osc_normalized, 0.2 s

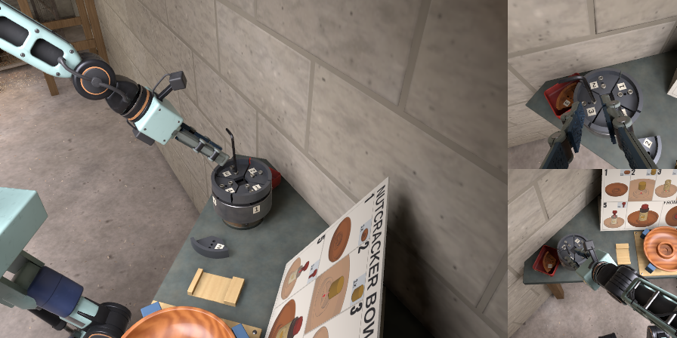R 472 250 169, 60 34 -73, 58 -81 10, 28. Base. Camera 670 -415 674, -14 77 -62, 99 16 -1

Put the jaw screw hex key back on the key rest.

[0.056, 0.024, -0.021, 0.110, -0.175, 0.004, 0.59, 0.000, 0.000, 0.000]
